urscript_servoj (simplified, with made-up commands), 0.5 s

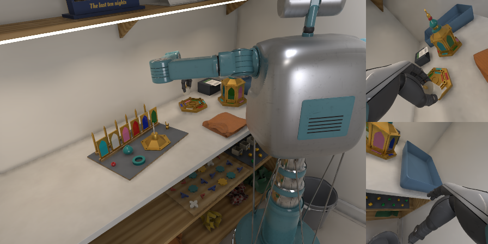R joints 10 25 -5 139 18 -102 23, 399 -253 142, 0 0 -100, 100 0 0, 96, tips 15 -12 123, 21 106 124, 4 106 125. L joints 68 81 -70 99 95 -48 -17, 477 417 171, -1 1 -100, -87 50 1, 31, tips 16 -22 124, 21 -69 125, 4 -68 125. Torso joints 348. Base. Camera -878 512 733, 87 -4 -50, -8 -100 -6
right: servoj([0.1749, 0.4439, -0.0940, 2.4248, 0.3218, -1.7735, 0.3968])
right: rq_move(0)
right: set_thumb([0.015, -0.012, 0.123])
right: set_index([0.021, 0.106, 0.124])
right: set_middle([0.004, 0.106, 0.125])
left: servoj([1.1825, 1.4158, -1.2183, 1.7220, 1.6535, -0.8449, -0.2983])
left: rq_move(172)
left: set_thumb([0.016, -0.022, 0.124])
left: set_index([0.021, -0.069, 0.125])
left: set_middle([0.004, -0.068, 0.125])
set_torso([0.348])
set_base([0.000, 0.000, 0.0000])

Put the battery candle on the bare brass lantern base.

right: servoj([0.1740, 0.4439, -0.0928, 2.4253, 0.3230, -1.7730, 0.3967])
left: servoj([1.2510, 1.0474, -1.3033, 1.3784, 1.4500, -0.8066, -0.1336])
left: rq_move(211)
left: set_thumb([0.017, -0.034, 0.122])
left: set_index([0.021, -0.061, 0.124])
left: set_middle([0.004, -0.066, 0.124])
